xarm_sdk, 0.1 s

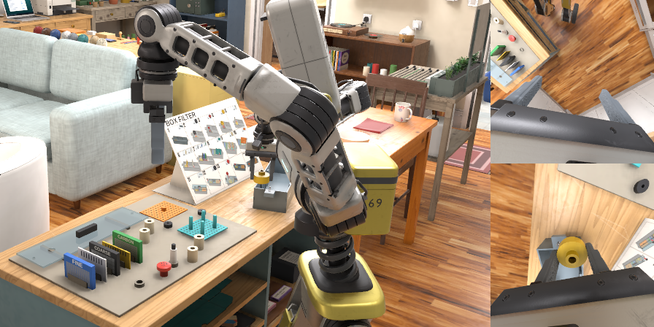R 69 -568 124, 0 0 -100, 98 -18 0, 50. L 392 242 512, 0 0 -100, 0 100 0, 110. Base. Camera 382 1289 878, -13 -93 -35, -99 12 5
right.set_servo_cartesian([69.0, -567.8, 124.5, 180.0, 0.0, 79.4])
right.set_gripper_position(386)
left.set_servo_cartesian([391.7, 242.4, 512.1, -180.0, 0.0, 180.0])
left.set_gripper_position(850)
base.move(0.0, 0.0, 0.0)

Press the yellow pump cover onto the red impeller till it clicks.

right.set_servo_cartesian([33.6, -599.2, 109.5, 180.1, 0.2, 79.5])
right.set_gripper_position(310)
left.set_servo_cartesian([391.8, 242.4, 512.0, -180.0, 0.0, 180.0])
